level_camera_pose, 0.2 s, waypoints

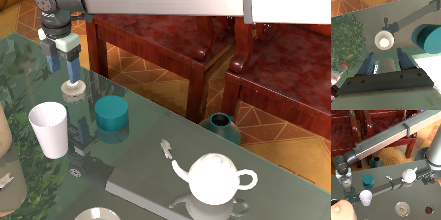R -242 685 859, 0 100 0, 81 0 -58, 62. Camera 1225, 2 69 73, 100 -3 0
R440671465500600500581500442062

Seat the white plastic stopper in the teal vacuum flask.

R442671468
